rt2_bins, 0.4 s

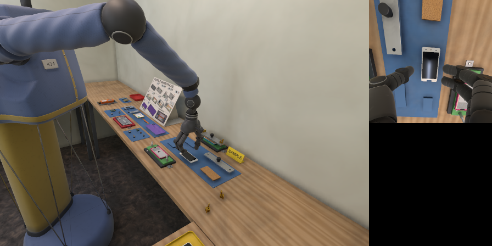R 797 47 861, -1 0 -100, -70 -71 1, 64, tips 0 -51 177, 15 35 164, -15 36 164. Base. Camera 906 -870 1422, -14 90 -41, 98 17 5

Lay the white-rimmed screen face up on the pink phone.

0 128 127 123 128 128 128 182 128 140 120 128 123 123 128 123 123 128 128 128
